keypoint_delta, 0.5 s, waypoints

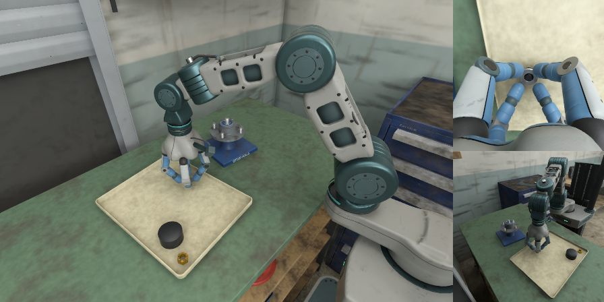R -122 491 534, 0 100 0, -99 0 -13, 27, tips 0 -23 158, 23 0 157, 0 23 157, -22 0 157. Base. Camera 525, -1 60 80, 100 2 0

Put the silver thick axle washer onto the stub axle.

R500502500491500499508500501t500505500i496500500m500496500r504500500 B500500500
